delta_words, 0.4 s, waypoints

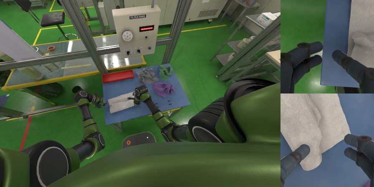R -54 840 389, -27 84 46, 3 -47 88, 52, tips 0 -35 146, 12 34 147, -12 34 147. L -358 849 320, 0 100 0, 97 0 23, 14, tips 0 16 146, 12 -15 147, -12 -15 147. Base. Camera 1734, 0 88 47, 100 0 0

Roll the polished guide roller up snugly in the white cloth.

R left 121 down 31 near 32 tipnear 14 ccw 12 tipright 10 open 1t500500500i500500500m500500500 L near 1 open 1t500500500i500500500m500500500 B500500500
